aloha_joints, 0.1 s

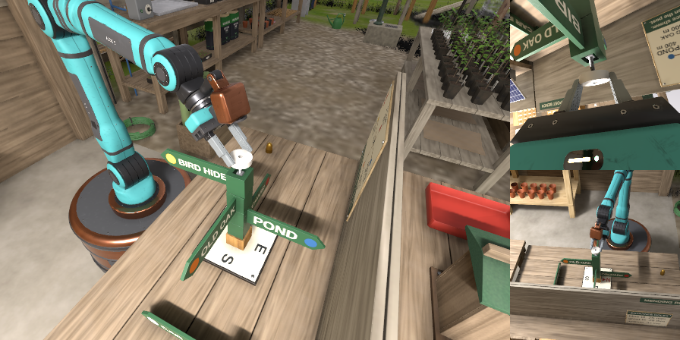R joints -3 -12 108 0 34 0, 703 38 351, 76 5 -65, -5 100 1, 49. Camera 1012 -281 712, -46 57 -68, 75 66 5
[-0.059, -0.208, 1.885, 0.004, 0.597, 0.007, 0.45]

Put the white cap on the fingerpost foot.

[-0.060, -0.207, 1.904, 0.004, 0.578, 0.008, 0.36]
